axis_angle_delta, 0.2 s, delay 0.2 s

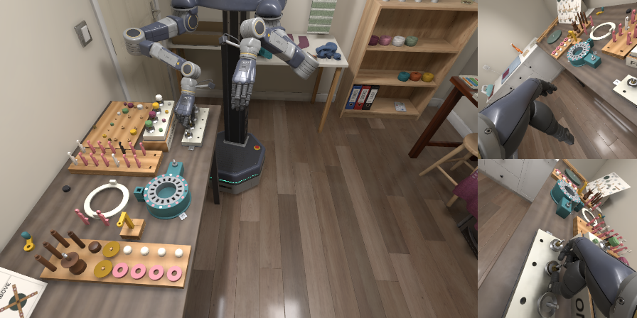R 531 -34 891, 0 0 -100, 100 0 0, 15, tips 17 26 106, 17 68 108, 7 44 74, -10 41 65, -22 40 59. L 559 205 1097, 0 0 -100, -100 0 0, 96, tips 15 12 123, 21 -106 124, 4 -106 125, -13 -107 122, -28 -104 102. Base. Camera 1361 421 1629, -67 -18 -72, -27 96 1

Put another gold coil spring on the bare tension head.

right position: 0.0 -0.1 5.5; rotation: 0.07 -0.11 0.99 0.3; gripper: 1.5; thumb: 0.0 0.0 0.0; index: 0.0 0.0 -0.1; middle: 0.0 0.0 0.0; ring: 0.0 -0.1 0.1; little: 0.1 -0.1 0.1
left position: 0.0 0.0 0.0
base: 0.0 0.0 0.0
